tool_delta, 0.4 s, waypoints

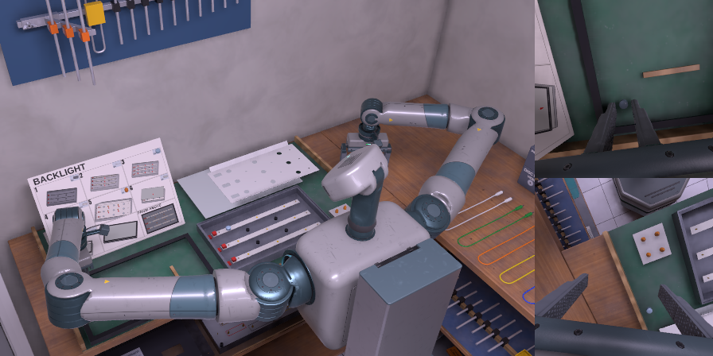R 352 1265 1541, 0 100 0, -100 0 -3, 128. L -504 1352 1122, 0 100 0, 52 0 -85, 28. Base. Camera 1393, 1 64 77, 100 -2 0

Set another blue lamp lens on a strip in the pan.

R500500500 L500499515500500500500 B500500500
